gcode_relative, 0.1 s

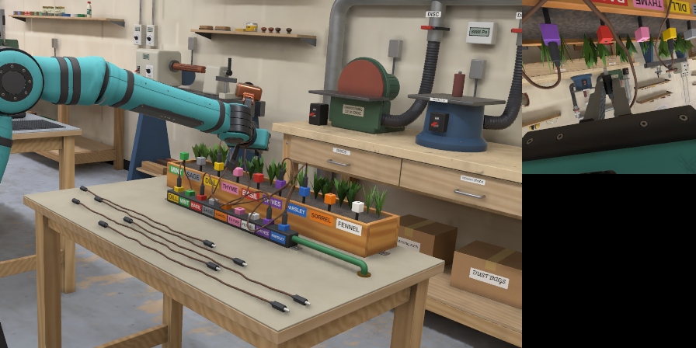R 947 -128 210, 86 28 -42, -32 95 -2, 13. Camera -398 -1068 505, 81 55 -22, 57 -82 6

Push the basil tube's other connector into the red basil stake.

G91 G1 X10.4 Y3.3 Z-8.0 A0.0 B0.0 C-0.2 S0.4
